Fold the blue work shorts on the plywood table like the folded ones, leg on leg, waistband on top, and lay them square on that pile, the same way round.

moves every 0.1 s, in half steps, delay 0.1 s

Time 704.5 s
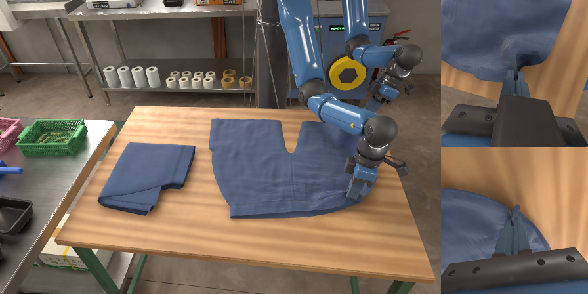C542 R579689393489599493470490405004e565651472 L612676468456589485509521597005e629652551

R494480502488498486500 L474456503488498504500
R494480502489498484500 L474456503488498504500
R494480502489498484500 L474456503488498504500
R492480502487498484500 L472456503488500504500
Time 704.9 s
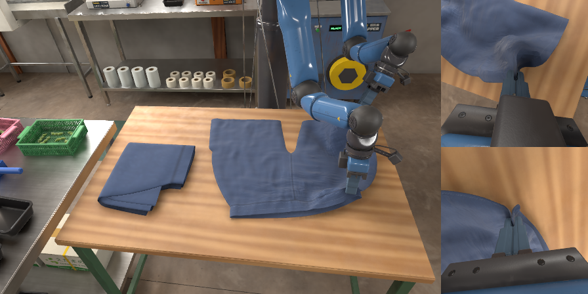C542 R578685394500599484470485406004e561654476 L606667468454586476507530595005e628653553

R492480502487498484500 L472458505486500504500
R492480502487498484500 L472458505486498504500
R492480502487496484500 L472458503488498504500
R492482504489498484500 L472458503488498504500
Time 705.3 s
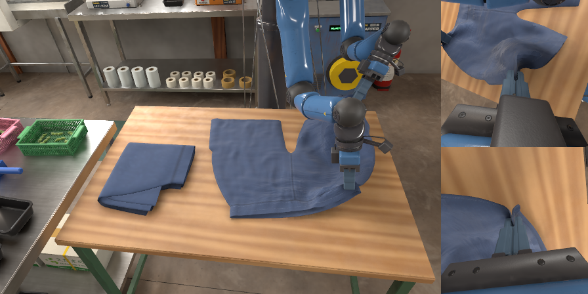C542 R577680394512596475469480407004e557657480 L600657469452582468505539592005e626654554

R492482502490498486500 L474458503488498504500
R492482502490498486500 L474460505490498504500
R492482502490498486500 L474462505490500502500
R492484502490498486500 L476464503488500502500
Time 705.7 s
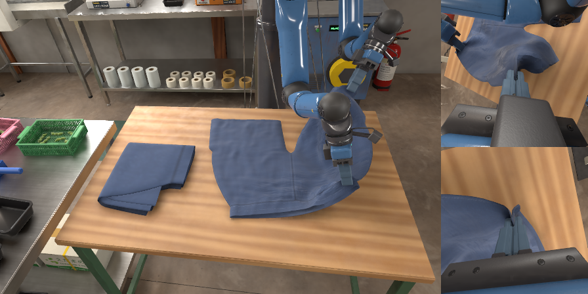C542 R575676395524592468469476408004e554658484 L594648470450577461502547588005e624654554

R492484502490498488500 L476466503488498504500
R492484502490498488500 L478468503490498504500
R494484502490498490500 L480470505492498502500
R494486504492498490500 L480472505492500502500
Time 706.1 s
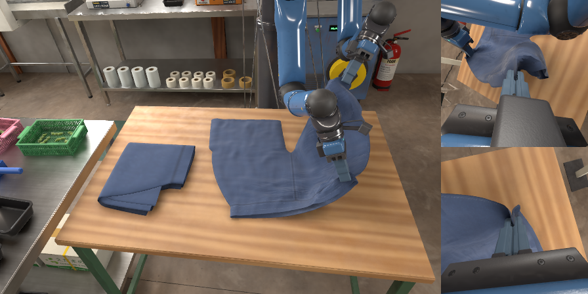C542 R573673395533586462468472409004e552660488 L589641470449573454500553584005e622654554

R494488502494498490500 L482474503492500502500
R494490502494500492500 L486478502494498502500
R498494502496500496500 L490486502496500502500
hold
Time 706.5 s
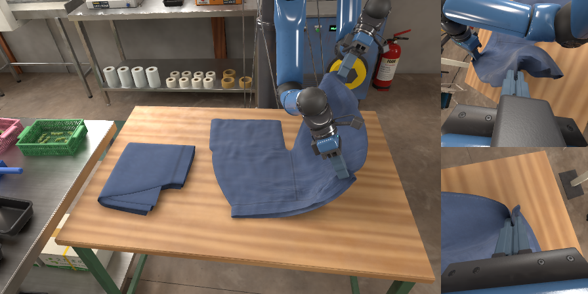C542 R572670396539582458467470411004e550661490 L585635471449570450499558582005e620654554

hold
hold
hold
hold
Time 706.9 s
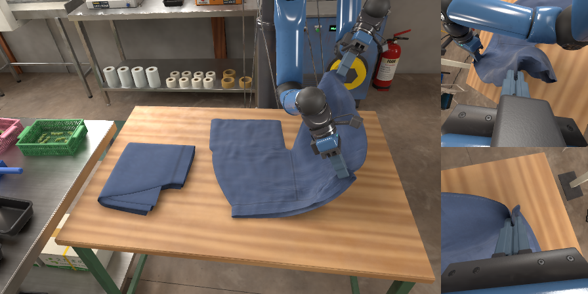C542 R572670396539582458467470411004e550661491 L585635471448569450499558581005e620654553

hold
R500498500
B498499500
B493496500
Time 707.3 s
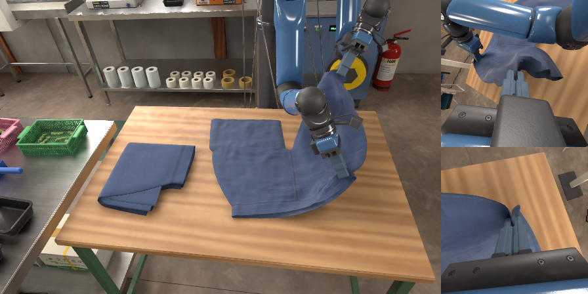C542 R572670396539582458467470411004e550661490 L585635471448569450499558581005e620654553

B487491500
B480486500
B474483500
B469480500
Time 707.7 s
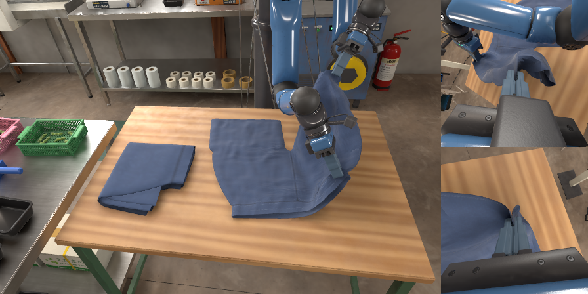C542 R566670396539582458467470411004e544661491 L579635472448569450499558581005e614654554

B466477500
B463475500
L500498500 B461474500
B459473500
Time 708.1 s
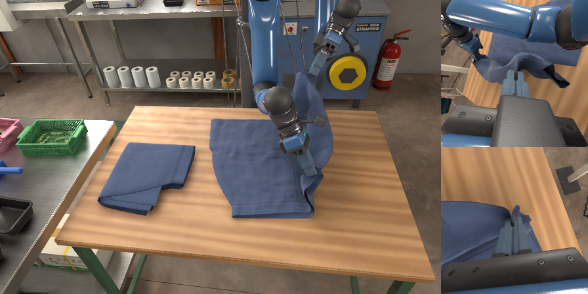C542 R548670400539582458467470411004e526661494 L561635475448569450499558581005e596654557

B458472500
B459472500
B461473500
B463476500
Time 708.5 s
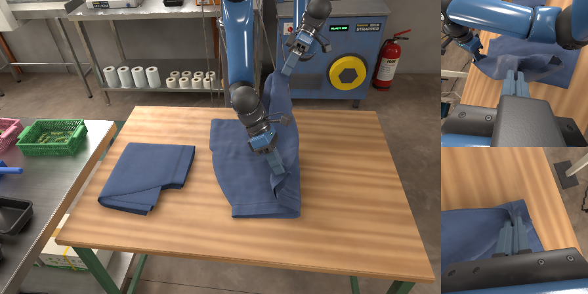C542 R526670403539582458467470411004e505661498 L539635478448569450499558581005e574654561

B466478501
B471480501
B476484500
B481488499
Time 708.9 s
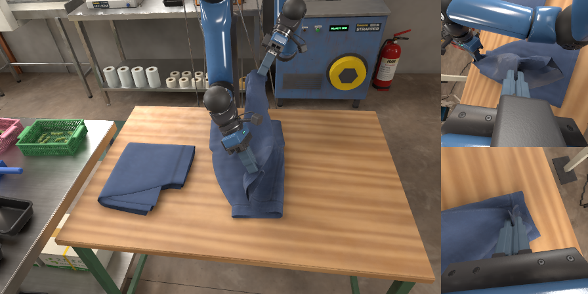C542 R508670406540581458467470411004e487661501 L521635481448569450499558581005e556654564

B487491500
B493495500
hold
hold
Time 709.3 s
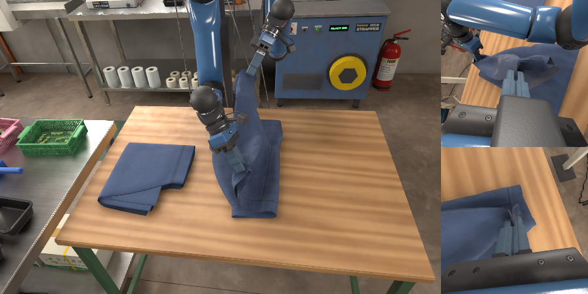C542 R501670407540581458467470411004e479661502 L513635483448569450499558581005e549654565

hold
hold
hold
hold
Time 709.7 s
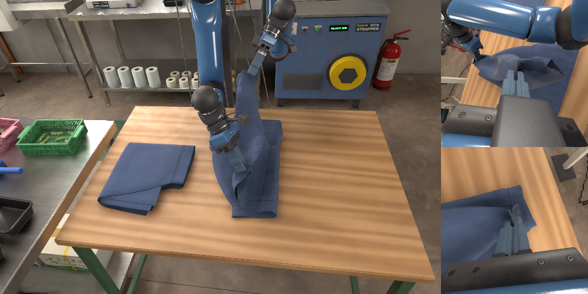C542 R502670407539582458467470411004e479661502 L514635483448569450499558581005e549654565

hold
hold
hold
hold
